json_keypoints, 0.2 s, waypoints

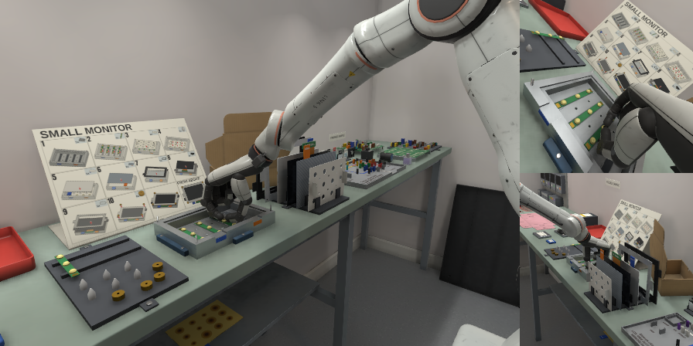R 723 -42 12, 8 4 -100, 92 37 9, 0, tips 24 52 155, 26 78 157, 9 64 90, -14 61 80, -31 59 73. Base. Camera 129 449 339, 66 -71 -25, -73 -68 -2
{"arm": {"points": [713.2, -46.2, 131.2, 714.1, -45.5, 10.8, 732.6, -38.1, 12.7], "thumb": [24.1, 51.7, 154.5], "index": [26.3, 77.5, 157.4], "middle": [9.2, 63.7, 89.8], "ring": [-14.1, 60.7, 80.4], "little": [-31.0, 59.3, 72.8]}, "base": [0.0, 0.0, 0.000]}

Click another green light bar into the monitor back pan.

{"arm": {"points": [714.1, -46.3, 129.5, 713.8, -45.4, 9.1, 732.3, -37.6, 10.7], "thumb": [24.8, 56.3, 152.2], "index": [26.5, 73.0, 154.9], "middle": [9.2, 63.9, 89.1], "ring": [-14.7, 60.5, 79.7], "little": [-30.4, 59.3, 72.9]}, "base": [0.0, 0.1, 0.000]}
